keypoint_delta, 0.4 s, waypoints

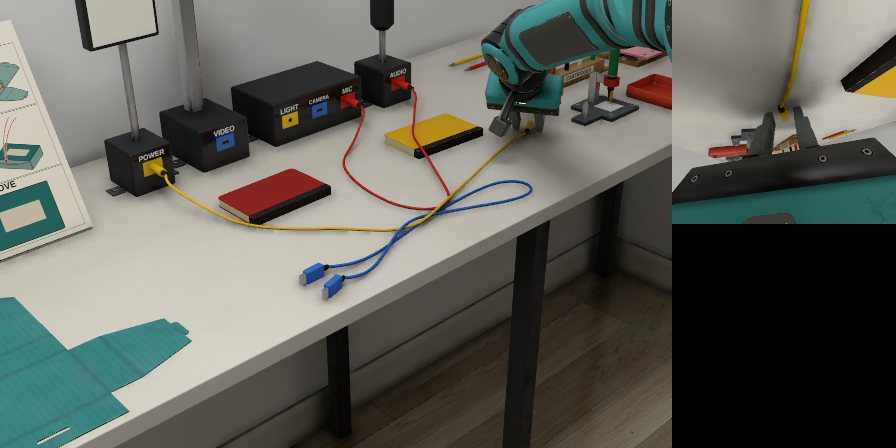R 295 581 1388, 22 77 60, -94 0 35, 27. Camera 600, -2 48 88, 100 3 0

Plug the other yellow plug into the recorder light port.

R500501501475501509525501490
